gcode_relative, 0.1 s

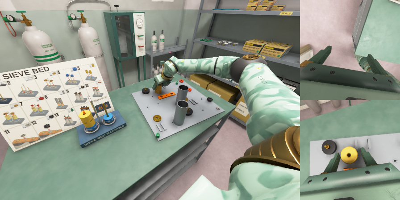R 643 -444 56, 51 -1 -86, -2 -100 0, 64. L 409 406 232, 0 0 -100, 0 -100 0, 110. Base. Head -34 40. Camera 163 -48 459, 63 -43 -65, -56 -83 0

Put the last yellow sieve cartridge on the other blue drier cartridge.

T1 G91 G1 X-0.3 Y0.5 Z0.2 A0.0 B0.0 C0.0 S23.9
